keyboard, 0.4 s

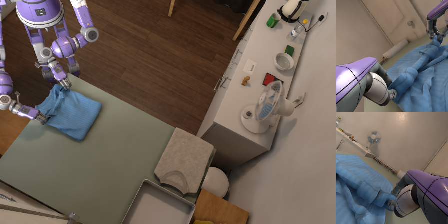R -471 1575 587, 47 87 -15, 83 -50 -27, 0, tips 15 48 120, 18 60 125, 4 57 124, -12 54 122. L -382 1577 809, 30 89 -35, -57 46 68, 1, tips 15 -44 122, 17 -61 125, 3 -59 125, -13 -54 121. Base. Camera 2426, 15 91 40, 99 -16 0

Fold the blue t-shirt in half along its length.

R> a1 f12 w7 i3 e1 j9 thumb 0 -4 3 index 0 2 2 ring 0 1 0 L> d1 f11 w3 i6 j5 x1 thumb 0 4 3 index 0 -2 1 middle 0 -2 1 ring 0 -1 0
